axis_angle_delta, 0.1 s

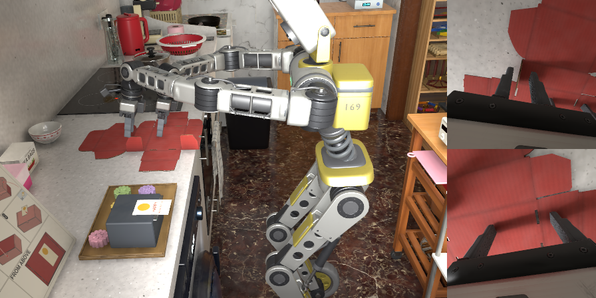R 573 -106 16, 22 2 -98, 8 -100 0, 99. L 639 58 80, 21 2 -98, 7 -100 0, 30. Base. Camera 174 1309 684, 11 -88 -47, -99 -10 -5

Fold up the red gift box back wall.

right position: 0.0 0.0 -2.0; rotation: -0.90 0.44 -0.05 1.6; gripper: 10.0
left position: 0.2 0.0 -1.7; rotation: -0.17 0.98 0.00 1.0
base: 0.0 0.0 0.0
